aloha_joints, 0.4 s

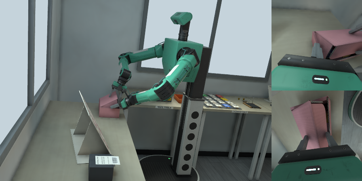R joints 68 20 -96 104 -133 83 2, 537 -9 124, 33 -2 -94, -94 5 -33, 63. L joints 56 45 -105 112 -21 -51 98, 562 123 90, 81 -34 -48, -39 -92 0, 0. Torso joints 758. Base. Camera 809 1965 737, -21 -94 -26, -98 18 12
[0.983, 0.785, -1.825, 1.961, -0.363, -0.882, 1.706, 0.00, 1.194, 0.352, -1.668, 1.817, -2.314, 1.451, 0.029, 0.58, 0.758, 0.000, 0.000, 0.000]

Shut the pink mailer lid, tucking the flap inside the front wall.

[0.986, 0.779, -1.831, 1.954, -0.345, -0.882, 1.697, 0.00, 1.185, 0.350, -1.731, 1.851, -2.456, 1.439, 0.110, 0.57, 0.756, 0.000, 0.000, 0.000]
